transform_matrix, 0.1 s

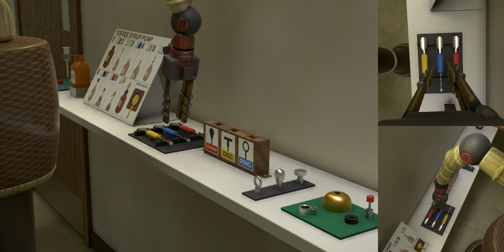R 508 -180 77, 6 25 -97, 97 -25 0, 38. Camera -668 -1382 482, 69 67 -25, 70 -72 -1
matrix: 0.244 0.968 0.063 0.508 0.936 -0.252 0.247 -0.180 0.255 -0.001 -0.967 0.077; gripper: 0.038

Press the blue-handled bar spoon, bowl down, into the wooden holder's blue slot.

matrix: 0.252 0.965 0.069 0.507 0.932 -0.261 0.251 -0.180 0.260 0.002 -0.966 0.074
